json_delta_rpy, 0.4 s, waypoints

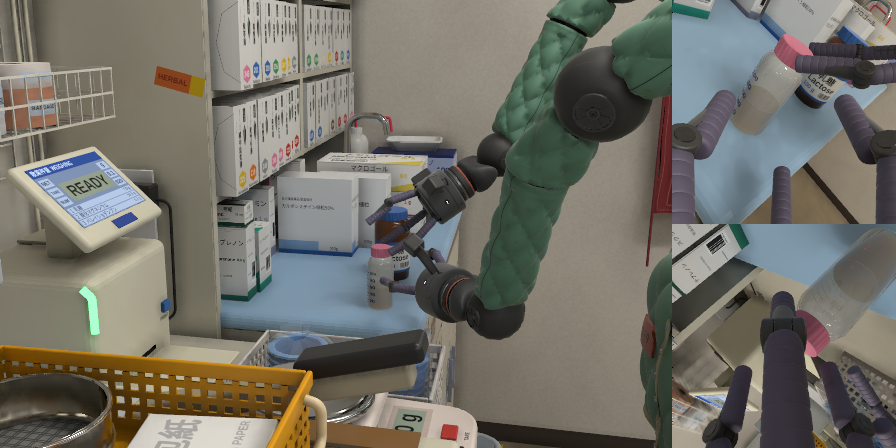R 580 -264 127, 77 31 -56, -53 -20 -83, 62. L 527 -199 78, 59 -80 -10, -34 -37 86, 74. Camera 368 982 473, 22 -94 -25, -97 -23 -1

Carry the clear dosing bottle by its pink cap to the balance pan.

{"right": {"position": {"x": 9.7, "y": 5.1, "z": -8.9}, "rotation": {"roll": 0.1, "pitch": -1.9, "yaw": 1.2}}, "left": {"position": {"x": 0.0, "y": 0.0, "z": 0.4}, "rotation": {"roll": 0.1, "pitch": -0.5, "yaw": 0.1}}}
